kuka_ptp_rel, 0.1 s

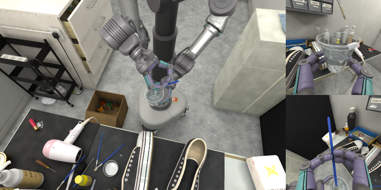R joints 10 -2 -147 136 39 98 -112, 343 -240 352, 82 30 -49, 25 -95 -16, 0, tips 0 -7 84, 8 5 85, -8 5 84. L joints 52 -19 49 47 102 -35 -109, 281 -232 184, 34 -93 -15, -94 -34 0, 39, tips 0 31 96, 8 -21 97, -8 -18 97. Torso joints 476. Camera 513 -391 689, -46 22 -86, 51 86 -5

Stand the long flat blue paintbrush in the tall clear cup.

R: PTP_REL {A1 -1.65, A2 -1.23, A3 0.59, A4 -0.73, A5 0.28, A6 -2.16, A7 -1.40}
R: GRIP(0.6)
L: GRIP(24.6)
